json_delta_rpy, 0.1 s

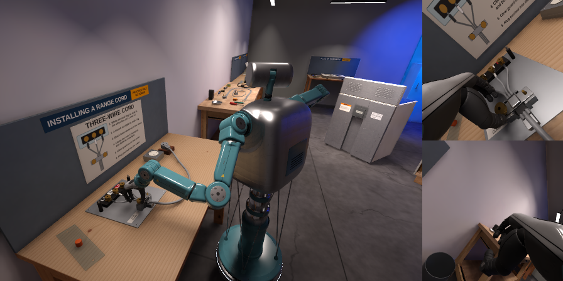R 376 -499 131, 65 2 -76, 76 -16 64, 18, tips 17 23 106, 17 70 108, 6 44 75. L 254 634 62, -1 0 -100, -86 -51 1, 40, tips 16 -17 125, 24 -72 126, 6 -72 125. Base. Camera -473 868 723, 65 -61 -45, -67 -74 4

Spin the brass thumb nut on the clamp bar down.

{"left": {"position": {"x": 5.7, "y": 6.4, "z": 0.1}, "rotation": {"roll": 0.1, "pitch": -0.2, "yaw": -0.1}, "grip": 0.37}}
